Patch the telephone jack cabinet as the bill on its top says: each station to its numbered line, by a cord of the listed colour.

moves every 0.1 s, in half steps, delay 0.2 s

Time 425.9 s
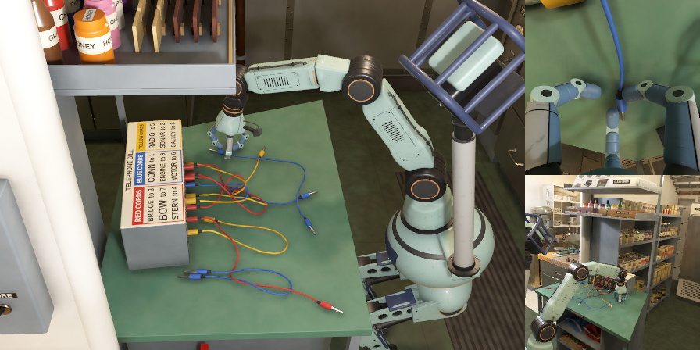C540 R476773599486599499418488444030t500475634i519511632m481511632e569698582

R500458500
R500468500
R500480500
R500490500
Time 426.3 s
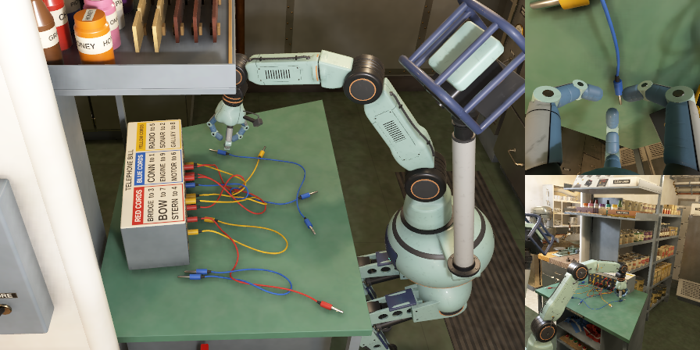C540 R476764599486599499418488445029t500478633i519511632m481511632e570698582

hold
hold
hold
R497502499500510500500
R495502498500522500500
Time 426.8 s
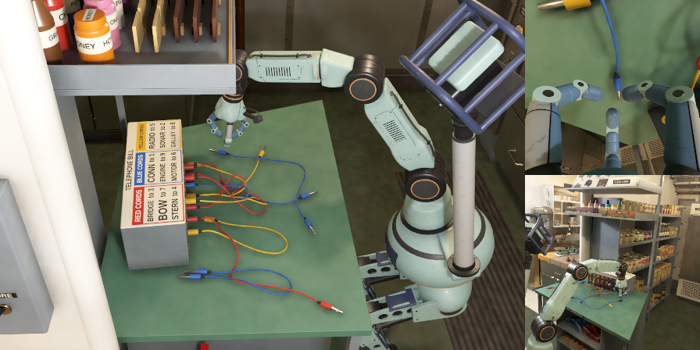C540 R476762599486599499418488445028t500478633i519511632m481511632e570697582

R492502496500536500500
R490502495500546500500
R490500497500540500500
R493500498500528500500
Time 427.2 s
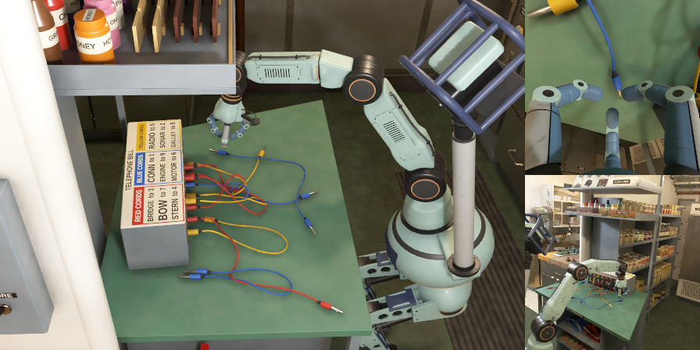C540 R475763599486599501410488458028t500478633i519511632m481511632e569698581

R497502499500514500500
hold
hold
hold
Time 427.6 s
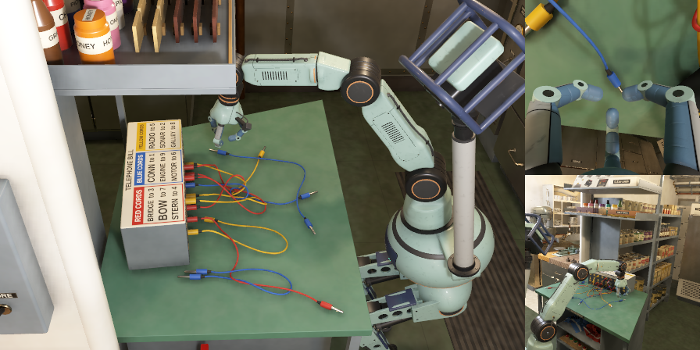C540 R474763598487599504403488479028t500478633i519511632m481511632e568699581

R502510499
R504524499
R506538500
R506546500
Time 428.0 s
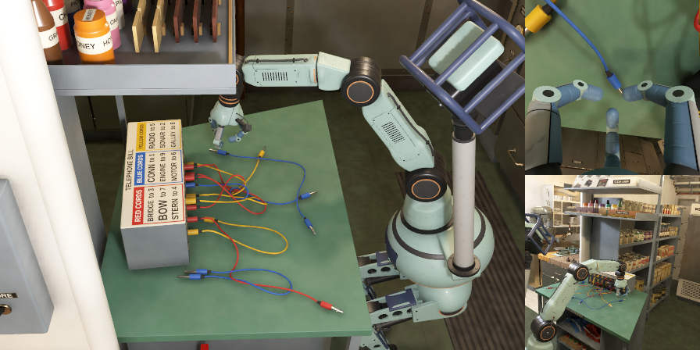C540 R474765598487599504403488479028t500478633i519511632m481511632e568699581

R504542499
R502534499
R500522500
R500510500
